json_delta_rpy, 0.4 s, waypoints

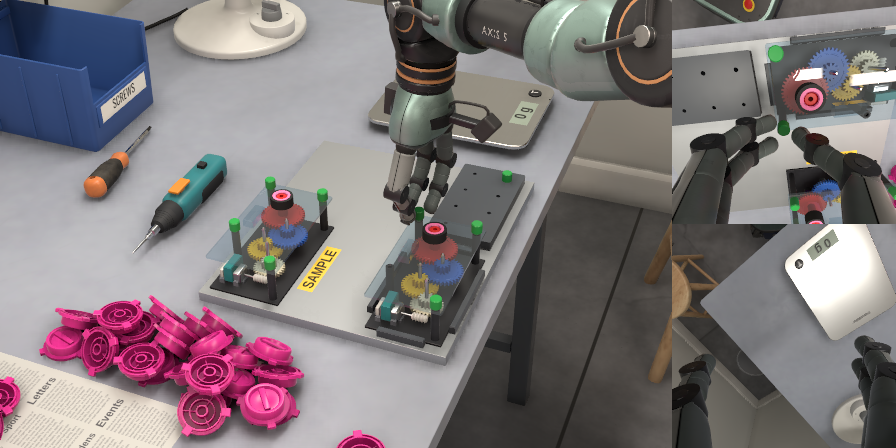R 622 -18 216, 0 0 -100, 0 100 0, 126, tips 0 -75 146, 12 74 147, -12 74 147. L 335 354 76, 2 6 -100, -41 91 4, 13, tips 0 16 146, 12 -15 147, -12 -13 147. Base. Camera -415 923 735, 69 -43 -59, -55 -83 -4

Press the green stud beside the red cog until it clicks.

{"right": {"position": {"x": -0.4, "y": 0.0, "z": 0.2}, "rotation": {"roll": 0.1, "pitch": -0.1, "yaw": 0.0}}, "left": {"position": {"x": 5.0, "y": -13.6, "z": 14.0}, "rotation": {"roll": -4.1, "pitch": 0.5, "yaw": 10.6}, "thumb": {"thumb_x": 0.0, "thumb_y": -0.3, "thumb_z": -0.1}, "index": {"index_x": 0.0, "index_y": 0.1, "index_z": -0.5}, "middle": {"middle_x": 0.0, "middle_y": -0.9, "middle_z": 0.3}}, "base": {"forward": 0.1, "left": -0.1, "turn_left": 0.0}}
